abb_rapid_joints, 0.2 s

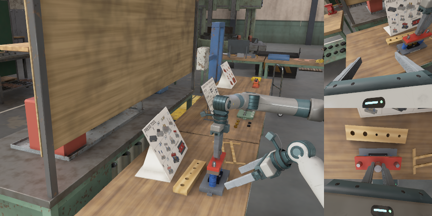R joints 92 7 -80 75 -90 100 86, 655 38 159, 0 0 -100, -30 -95 0, 27. L joints 29 63 2 130 -107 82 18, 583 381 233, 72 -30 -63, -39 -92 0, 128. Torso joints 639. Base. Camera 665 1400 798, 19 -94 -29, -98 -20 2
T_ROB_R: MoveAbsJ [92.5,7.1,-80.0,75.5,-90.4,100.4,86.2], vmax, fine, tool0;
T_ROB_R: g_MoveTo 27.0;
T_ROB_L: MoveAbsJ [28.9,62.9,1.9,129.5,-107.5,81.8,18.2], vmax, fine, tool0;
T_ROB_L: g_MoveTo 128.0;
Set_torso [639.0];
Set_base [0.0,0.0,0.0];

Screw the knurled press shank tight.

T_ROB_R: MoveAbsJ [92.5,7.0,-80.0,75.5,-90.3,100.5,120.4], vmax, fine, tool0;
T_ROB_R: g_MoveTo 0.0;
Set_base [-0.1,0.3,0.0];
